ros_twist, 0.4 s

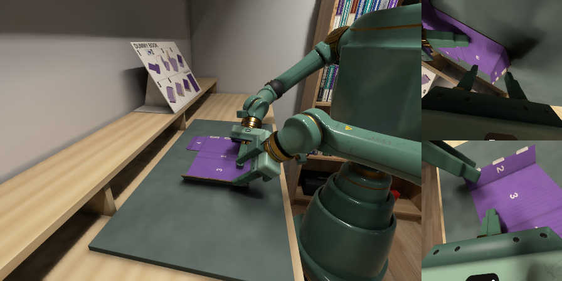R 563 63 33, 41 63 -67, 84 -55 0, 0. L 596 155 71, 50 -48 -72, 34 88 -34, 60. Base. Camera 737 590 384, -13 -89 -44, -99 15 -1

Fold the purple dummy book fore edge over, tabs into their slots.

right_twist: {linear: {x: 0.042, y: -0.108, z: 0.069}, angular: {x: 0.02, y: -0.01, z: 0.03}}
right_gripper: {position: 0.000}
left_twist: {linear: {x: 0.015, y: 0.037, z: -0.011}, angular: {x: -0.30, y: 0.12, z: -0.01}}
left_gripper: {position: 0.060}
cmd_vel: {linear: {x: 0.000, y: 0.000}, angular: {z: 0.000}}
